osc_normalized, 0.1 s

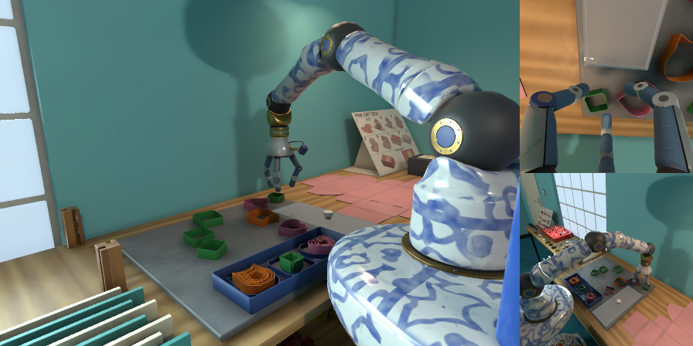R 645 -158 80, -1 1 -100, 37 93 0, 57, tips 0 -37 146, 31 18 147, -31 18 147. Base. Camera -122 499 354, 78 -59 -23, -61 -79 -3

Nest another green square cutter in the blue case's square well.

[0.057, -0.024, -0.017, 0.000, 0.000, 0.000, 0.20, 0.000, 0.000, 0.000, 0.000, 0.000, 0.000, 0.000, 0.000, 0.000, 0.000, 0.000, 0.000]
